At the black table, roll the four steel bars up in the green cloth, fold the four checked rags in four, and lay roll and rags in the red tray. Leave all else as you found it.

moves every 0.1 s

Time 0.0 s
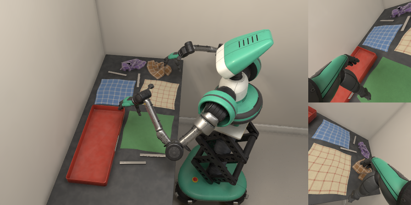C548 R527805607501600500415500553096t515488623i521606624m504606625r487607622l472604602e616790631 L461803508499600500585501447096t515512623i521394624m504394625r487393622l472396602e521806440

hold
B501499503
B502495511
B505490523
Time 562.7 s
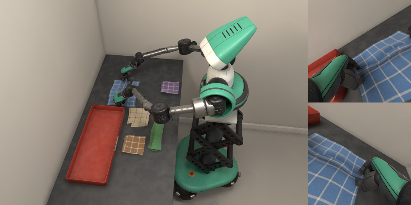C548 R443847619499598483401502512000t516538621i517556622m507544570r490540562l479539557e549786640 L437846563504598517599498488005t515467623i516439624m507456567r490460559l479460554e504778481

Rt499499501i499501501m500500497r500500497l500500498 Lt500508502i499493502m500500506r500499505l500500503
Rt499497502i499503502m500500497r500500497l500500498 Lt500508501i499493501m500500504
Rt499496502i499504502m500500497l500500498 Lt499507501i499493501r500499503l500500502
Rr500501499 Lt499505500i499494500m499500502r500500502l500500502
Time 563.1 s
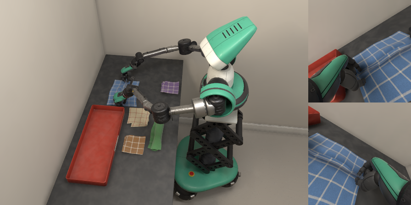C548 R443847619499598483401502512000t516537622i516556623m507544566r490540559l479540554e549786640 L437846563504598517599498488014t515474624i516433625m507456572r490459564l478460557e504778481

Rm499500500r500501500l500501500 Lt499504500i499494501
Rt500497501i500503501m500500502r500501502l500500501 Li499495501l500500502
Ri500504501m500500502r500500502 Lt500497500i500499500m500500501
Rt500494501i499506501m500499503l500500502 Lt501488498i501508498m500500499r500500499l501500500
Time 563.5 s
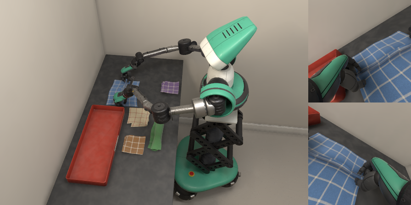C548 R443847619499598483401502512001t516535623i516558624m507544567r490541560l479540554e549786640 L437846563504598517599499488018t515477624i515431625m506456574r490459566l478461559e504778481

Rt500492501i499508501m500498504r499500502l500500503 Lt502481496i502515496m500500497r500500497l501500497
Rt500492501i499508501m500498504l500500503 Lt502480494i503519495
Rt499493501i499508502m500500502r500500502 Lt501488496i501511497m500500497r500500497
Rt499494501i499507502m500501502r500500502l500500502 Lt500498500i500502500m500500497r500500497l500500498
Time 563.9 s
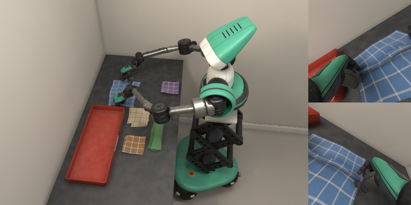C548 R443847619499598483401502512010t516528624i516564624m507542572r490541562l478540557e549786640 L437846563504598517599498488000t517460621i517445622m506456570r490460562l479460557e504778481

Rt499498501i499503502r500499503l501499502 Lt499500501i499499501m500500497l501500498
Ri499502501m500501502r500499503 Lt499502501i499498501m500500497r500500497l501499498
Rt500503500i499500500 Lm500500497l500499498
Rt501512498i501492498m500501500r500500499l500500499 Lt499502501i499498501m500500497r499499498
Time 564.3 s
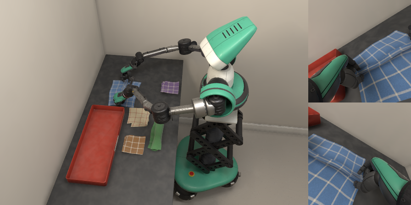C548 R443846619499598483401501512013t515526625i515564625m507543574r490540566l479539560e549786640 L437846563504598517599498488000t516461622i516444623m506456566r491460559l479460554e504778481

Rt501519495i502485495m500500497r500500497l500500497 Lt500498500i500501500m500499498l500499499
Rt502525491i504478491l501500497 Lt501494499i501505499r500499499l500499499
Rt501516493i502485494m500500497r500500497 Lm500499499r500499498l500499498
Rt501511496i502490497m500500497r500500497l501501498 Lt500497499i500503499m500500499
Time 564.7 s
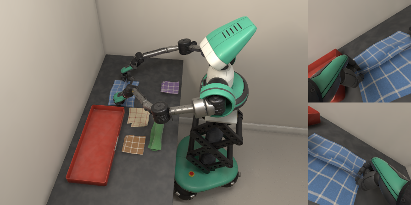C548 R443847619500598483401502512000t516539622i517554622m507543571r490540563l479539557e549786640 L437846563504598517599498488000t516460622i517444623m506455564r490458557l478458552e504778481

Rt501509497i502492497m500500497l501500498 Lt500499500i500501500m500500499r500499499
Rt500508498i501493498m500500497r500500497l500500498 Lt500501501i500499501
Rt500505499i500496499m500500497l500500498 Lt499502501i499498501m500500502r500500501l500501501
Rt500504499i500497499m500500497r500501497l500500498 Lt500501501i500499501m500501504r500501503l501501503
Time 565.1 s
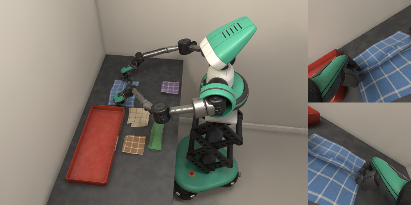C548 R443847619499598483401502512000t516539622i517555623m507544567r490540560l479539554e549786640 L437846563504598517599498488000t516460623i517444624m506455563r490458557l478458551e504778481

Rt500508498i501493498m500500497l500501498 Lt500496499i500504499
Lt501491497i502509497m500499500r499500500l501500500
Ri501492497m500501498r500501499l500501499 Lt501490497i502510497m500499498l500500498
Rt500509497i501491497l500501499 Lm500500497r500499498
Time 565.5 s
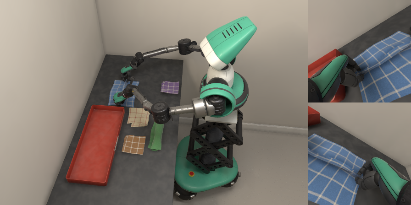C548 R443847619499598483401502512000t516539623i516555624m507544564r490541557l478541552e549786640 L437846563504598517599498488000t516460623i517445624m506455566r490458558l479459553e504778481

Rt501510497r499501499 Lm500500498r500499498l500499499
Rr499501499l500501499 Lt500489496i501510496m500500498l500499499
Rr500502499 Lr500499499
hold
R500502500r500501500 L500500500
R500499500 L500498500
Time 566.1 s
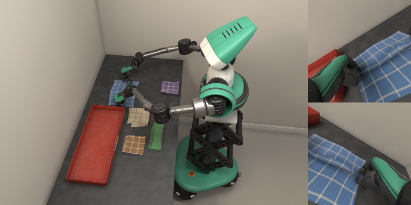C548 R443847619499598483401502512000t516539623i516555624m507545563r490543556l478542551e549786640 L437846563504598517599498488000t516460623i517445624m506455563r490457556l478458551e504778481

R500494501 L500493500
R500487501i502490496 L500486501
R501480500 L501479501
R503474500e503488507 L502475500
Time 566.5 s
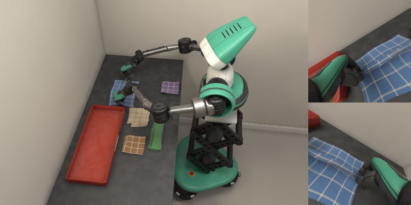C548 R443843619500598483401502512000t516539623i517555624m507545563r490543556l478542551e550785641 L437841563504598517599498488000t516460623i517445624m506455563r490457556l478458551e503776480

R505471501500500501500e505486510 L504472500500500501500
R507469500 L506469500
R510468500500500502500 L509468501500500502500
R512466500500500502500 L509466500500500502500
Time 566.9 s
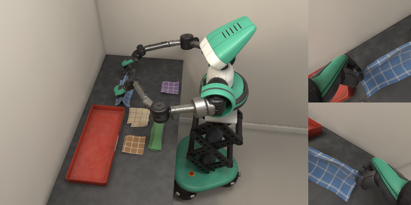C548 R446829619497598483401499513000t516539623i517555624m507545563r490543556l478542551e553779646 L440828563501599517599501488000t516460623i517445624m506455563r490457556l478458551e503771476

R512468500500500502500 L510468501500500502500e500484492
R511471499500499502500 L509470500501500502500e500484492
R509477499 L508477500
R506483500500500501500 L505484500500500501500
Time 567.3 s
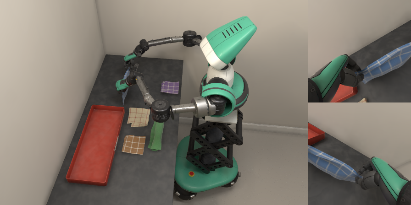C548 R450818619495598483401497512000t516539623i517555624m507545563r490543556l478542551e557776650 L443817563499598518599503488000t516460623i517445624m506455563r490457556l478458551e503765473

R503490500t500510496 L503490500
hold
hold
hold
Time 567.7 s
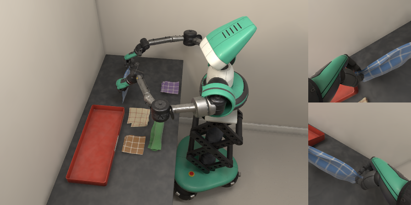C548 R450817619494598483401496512000t516539623i517555624m507545563r490543556l478542551e558775651 L444815563499598518599504488000t516460623i517445624m506455563r490457556l478458551e503764473

hold
hold
hold
hold
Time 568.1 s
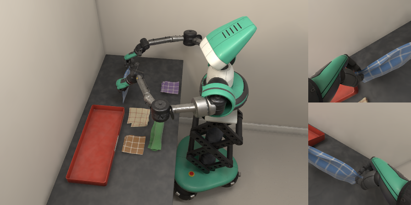C548 R450817619494598483401497512000t516539623i517555624m507545563r490543556l478542551e558775651 L444815563499598518599504488000t516460623i517445624m506455563r490457556l478458551e503764473

hold
hold
R501502500500500501500 L501502500500500501500
R503505500500500503500 L503506500500500503500
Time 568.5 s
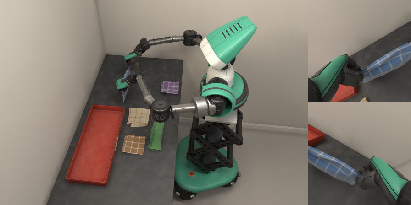C548 R450817619494598483401496512000t516539623i517555624m507545563r490543556l478542551e558775651 L444816563498598518599504488000t516460623i517445624m506455563r490457556l478458551e503764473

R506511501501500505500 L506512500501500505500
R509516500501500507500 L509516500501500507500
R514521500501500508500 L513520500501500508500
R518523498501500508500 L517522499501500508500
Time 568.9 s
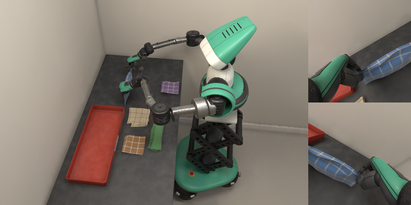C548 R454824619484598485402486512000t516540623i517555624m507545563r490543556l478542551e564778654 L447823563488598519598514488000t516460623i517445624m506455563r490457556l478458551e503768470

R522523498500500507500 L521523498501500507500
R523522497500500506500 L523522497501501506500e503510492
R524522497500500505500 L524522497501500505500e503510493
R524522496501500505500 L524522497501500505500e503511495
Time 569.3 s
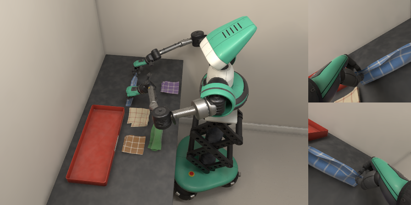C548 R463833618476596485403478512000t516540623i517555624m507545563r490543556l478542551e573781658 L456832562480596520597522488000t515460623i517445624m506455563r490457556l478458551e505772467

R524521497501500506500 L525521497500500506500
R524519497500499506500 L524519497500500506500
R524517497500499506500 L524517497501500506500
R524516497500500506500 L524516497501500506500
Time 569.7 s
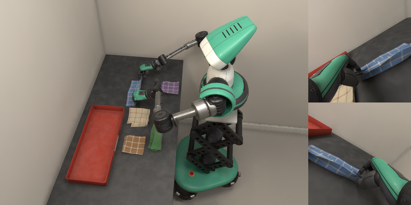C548 R472840617468594486405469511000t516540623i517555624m507545563r490543556l478542551e583784660 L465839561472594521595530488000t515460623i517445624m506455563r490457556l478458551e506778466

R523514497501500505500 L524513497501500506500e502510499
R522511497501500505500e517499504 L522510497500500505500
R520507497e515497503 L520508498500500503500
R518505497500500503500e513497502 L517506498500500502500
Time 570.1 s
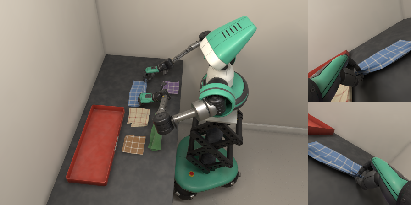C548 R480844616463592487407464511000t516540623i517555624m507545563r490543556l478542551e590784661 L474843560467592522593536489000t515460623i517445624m506455563r490457556l478458551e507781466

R513503498 L512503499
R508503499 L509502499500500501500
R503500500
R501500500
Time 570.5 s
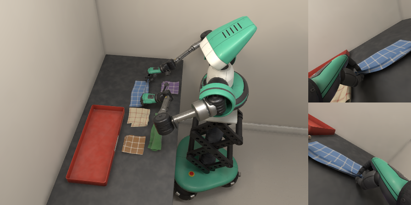C548 R483845616461591487408463511000t516540623i517555624m507545563r490543556l478542551e593783662 L477844560465591522592538489000t515460623i517445624m506455563r490457556l478458551e507783466

hold
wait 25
Rt502518493i503482492m500500501l501500501 L501500499t502481492i503518492m500500501
R501500500500500499500t503525489i504476488 L501500499500500499500t503475488i504523488
R501500500499500498500t503521491i504479490 L501500500500500498500t502481492i503519492
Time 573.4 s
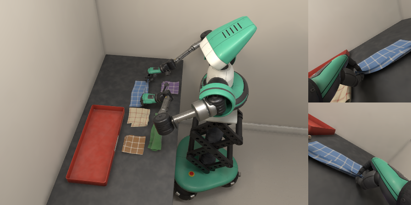C548 R483845615462592487408463511000t515541623i516555624m507545564r490543556l478542551e593783662 L477844560466591522592537489000t516459623i517445624m506455564r490457556l478458551e507783465

R501499500499500497500t502518492i503481491m500500499 L501500500500500497500t502483493i502516493m500500499
R501499500500500496500t501512495i502486494m500500502r500499502l500499501 L501499500499500496500t502488495i502512495m500500502r500501502l500501501
R502499499500500495500t500501500i499497499m499500506r500499503l500499502 L502499500499500495500t501499499i501502499m500501505r500504504l501501502
R502499499499500495500t499491502i497506501m499499510r500498505l500499504 L502499500500500495500t500508501i499493501m500500507r500502508l501502507
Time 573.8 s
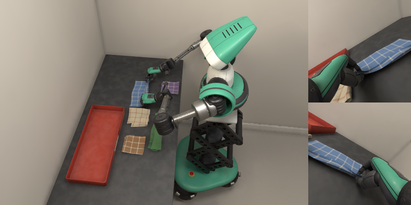C548 R484845615467593487406468512000t515541623i517555624m507544566r490542558l478541552e592782662 L477844560471593521594532488000t515460623i517445624m506456566r490459558l478459552e507782465

R502500500499500495500i499506501r500498507l500499504 L502500499500500495500i499494501m500500504
R502500500500500495500t500488501i498510501m500499504 L502500499499500495500t500511501i498490501m500500502
R502500500500500494500t500496500i499503500m500500502r500499504l500500502 L502499500499500494500t500505501i499496501m500500502r500500502l500500502
R502500500499500493500t500495500i499505500r500500502l500500502 L503499500499500493500t500506500i499495500
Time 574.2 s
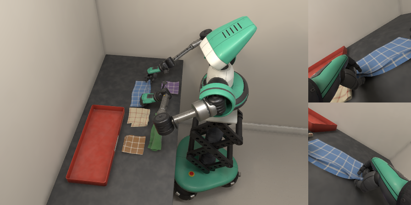C548 R485845615473595486404475512009t515530625i515564625m506543574r490540565l478540557e591781662 L478844560478595520596525488009t515470624i515436625m507456571r490460565l479460558e507781464

R503500500499500492500t500499500i500502500 L503499500499500491500t500502500i500498500m500500502
R504500499499500490500t500495500i500505500 L504500500499500490500t500504500i500496500m500500502
R505500499499500489500t500498500i500502500l501500501 L504500499499500490500t500502500i500498500
R506499500499500490500t500495500i500504500 L506500499499500491500t500504500i500496500m500500502e498493499
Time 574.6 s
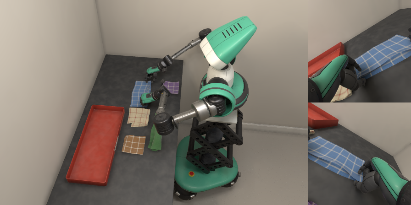C548 R487845615486598484402488512014t515526624i515567625m506544575r490540566l478540558e589780662 L480844559490598519599512488015t515474624i515433626m507456573r490460566l479460559e507780464

R508499499499500491500t500498500 L508500499499500491500t500502500i500498500e498494500
R511500499499500493500t500497500i500504500l500499501 L511500499499500492500t500503500i500497500
R513499498499500494500t500498500 L513499498499500494500
R514497499500500495500t500497500 L513496498499500495500t500502500i500498500
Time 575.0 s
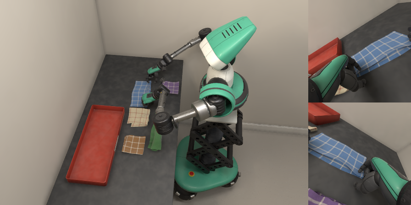C548 R491845615496598483401498513019t515523624i516571625m506544575r490540566l479539559e589779662 L485844559500598518599502488019t515477624i515429625m507456575r490460566l479460559e507779463

R513493498500500496500i499502500 L512493498499500496500t500502500i500498500
R510488499500500497500 L510488499
R507483499500499498500t500499500 L507483499500501499500t500502500
R504480498500497500500t500499500i500501500 L503480500500503500500
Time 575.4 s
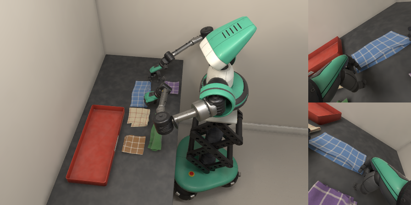C548 R496841614500599483401502512022t515521624i515573625m506544575r490540566l478539560e591776663 L489840558504598517599498488022t515479624i515428625m507456575r490460566l479460559e507777462

R501480497501495501500t500499500 L498480501499505500500i499499500
R499483495503491501500t500499500 L494483503499509501500e499487498
R498487493504487501500t500499500i500501500 L489487505498513501500t501501500i500498500
R497491492505484502500t500499500 L486491506498516501500t500501500
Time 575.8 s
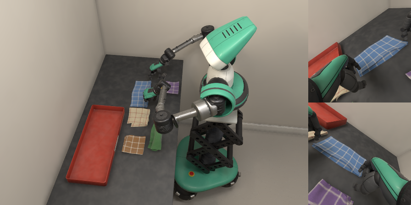C548 R496834612501599486400501501024t515520624i515574625m506544575r490540566l478539560e591774664 L487833559505599515597499476024t515480624i515426625m507456575r490460566l479460559e506773461

R497493491505482502500t500499500i500501500 L485493507498518502500t500501500
R497494491506482502500t500499500 L485494507498518502500t500501500
R497494491506481502500t501498500i500501500 L486494507497518501500t500501500i500499500
R497494490506481501500 L486494507497519501500t500501500
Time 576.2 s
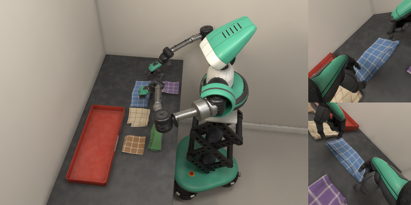C548 R495832609501600493402499479025t515519624i515575625m506544575r490540566l478539560e589775663 L482831562506599511590499456025t515481624i515425625m507456575r490460566l479460559e506770461

R497494490505481501500t500499500i500501500 L485494507498519502500t500501500e499491501
R497494491505482502500 L485495506498519502500t500501500e498489504
R497495491505482502500t500499500i500501500 L485494507498518501500t500501500i500499500e498491505
R497496491506482502500 L486495508498518501500t500501500
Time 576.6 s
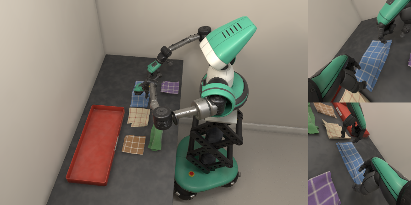C548 R493830606499600502412500452027t515518624i515576625m506544575r490540566l478539560e585775662 L475829564506600504573498432027t515482624i515424626m507456575r490460566l479460559e505766462

R496496490505481502500 L486496510498519502500
R495498488504481503500 L488499512499519503500
R493500488504482504500e488501497 L489500515499519503500t500501500
R493503488504482505500 L490502517499518503500
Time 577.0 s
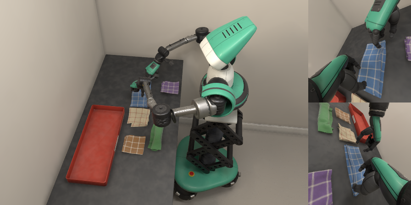C548 R491829602495600507426501433028t515517624i515576625m506544575r490540566l478539560e580776661 L471828568504600501556499417027t515482624i515424626m507456575r490460566l479460559e504766467

R493503487503481506500 L491503519500519503500
R493504487502481505500 L491504519500519503500
R492504487503482505500t500499500i500501500 L491504519499519503500i500499500
R492504488503482505500 L491503518499518503500
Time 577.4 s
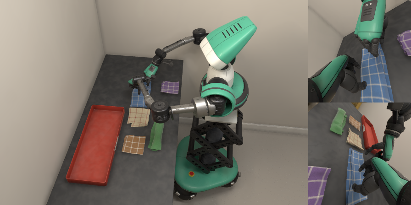C548 R488830597486599509445499416028t515517624i515576625m506544575r490540566l478539560e575778659 L467829576501600500533499406028t515483624i515424626m507456575r490460566l479460559e503769476

R492505488503481506500 L492505518499518503500
R492504487502481506500 L491504519500519503500
R493504487503482505500 L491504519500519503500
R493503489503484505500 L492503517500517503500
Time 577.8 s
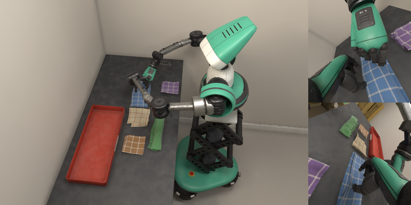C548 R484832591475597507471500404029t515517624i515577625m506544575r490540566l478539560e570781656 L462831584496600499505499400028t515483624i515423625m507456575r490460566l479460559e503774488

R494503490502485504500 L493503515499514503500
R496502493501489503500 L495502511500511502500
R497501496501493502500 L498501507500507502500
R499500498
